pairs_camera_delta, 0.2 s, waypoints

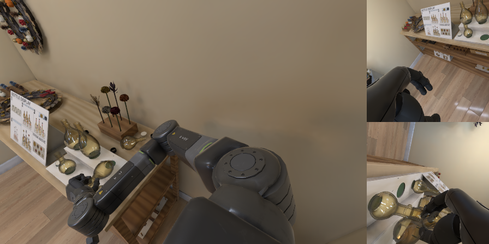R -347 225 581, -2 -18 98, -100 1 -2, 14, tips 15 33 123, 25 62 125, 6 62 124, -10 43 56, -22 42 51. L -557 303 48, 0 77 64, 57 53 -63, 44, tips 15 -17 124, 24 -77 125, 6 -76 125, -10 -40 66, -21 -39 59. Base. Head -57 40. Camera 1489, 0 -77 -64

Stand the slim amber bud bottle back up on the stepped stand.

R: position x=+0 y=-4 z=+0 rotation rx=-1.5 ry=+0.4 rz=+0.3 grip=-14 thumb thumb_x=+4 thumb_y=+21 thumb_z=-9 index index_x=-3 index_y=-12 index_z=-4 middle middle_x=+0 middle_y=-9 middle_z=-4 ring ring_x=+0 ring_y=-1 ring_z=+0 little little_x=+0 little_y=+0 little_z=+0 | L: position x=+0 y=+0 z=+0 grip=-1 thumb thumb_x=+0 thumb_y=+0 thumb_z=+0 middle middle_x=+0 middle_y=+0 middle_z=+0 ring ring_x=+0 ring_y=+0 ring_z=-1 little little_x=+0 little_y=+0 little_z=+0 | base forward=+0 left=+0 turn_left=+0.0
